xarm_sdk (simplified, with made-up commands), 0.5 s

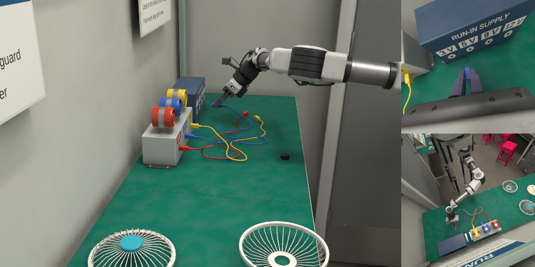R 760 -499 868, 59 -27 -76, -42 -91 0, 12. Base. Camera 973 953 1365, -9 -92 -39, -99 10 0
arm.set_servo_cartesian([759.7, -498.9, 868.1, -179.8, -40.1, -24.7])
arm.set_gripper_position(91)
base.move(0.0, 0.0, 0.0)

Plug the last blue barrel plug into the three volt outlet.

arm.set_servo_cartesian([789.5, -478.9, 853.7, -179.2, -40.4, -15.5])
arm.set_gripper_position(0)
base.move(-0.1, 0.1, 0.0)
